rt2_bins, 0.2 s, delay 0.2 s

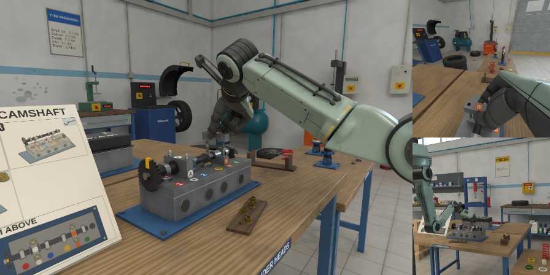R 620 70 1025, 55 18 -81, 32 -95 0, 6, tips 19 38 148, 21 73 150, 8 54 76, -14 52 67. Camera 11 483 1138, 84 -52 -17, -53 -85 -1

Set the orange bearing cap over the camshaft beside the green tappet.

0 128 128 120 128 128 128 255 128 128 128 128 128 128 128 128 128 128 128 128
